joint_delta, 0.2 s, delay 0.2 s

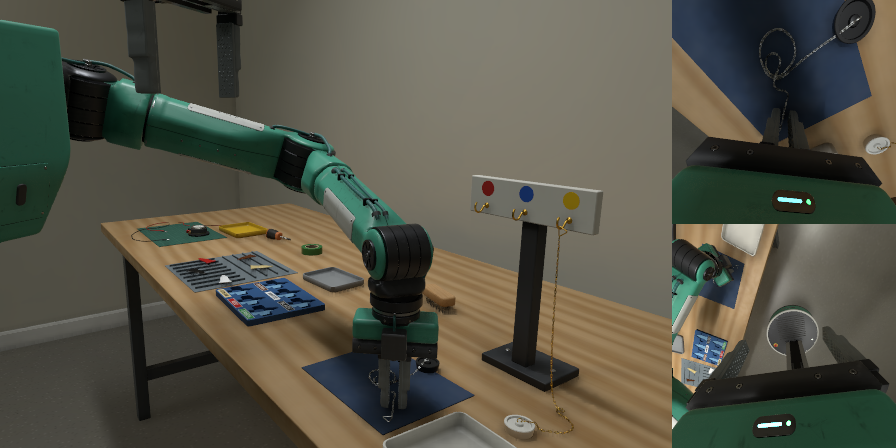R joints 115 18 -87 97 -65 97 -99, 501 7 429, 0 0 -100, 0 -100 0, 110. L joints 71 35 -89 81 75 -78 151, 653 212 17, 0 0 -100, 97 23 0, 13. Torso joints 662. Camera 826 -408 400, -38 90 -21, 92 39 0

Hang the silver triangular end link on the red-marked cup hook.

R500499500497501501498500 L504498487495506511499500 T499
